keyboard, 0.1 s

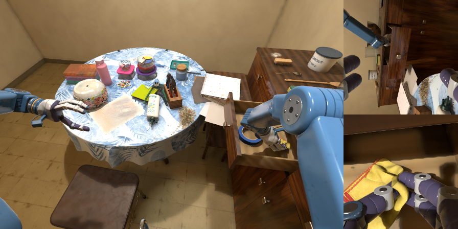R 487 638 390, 75 66 -7, -15 6 -99, 0, tips 0 -6 147, 12 6 147, -12 6 147. L -322 454 385, 95 28 -14, -28 96 -4, 91, tips 0 55 146, 12 -54 147, -12 -54 147. Head 9 47. Camera 1511, 0 74 67, 100 0 0

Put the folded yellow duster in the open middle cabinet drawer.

R> a1 f5 s8 k1
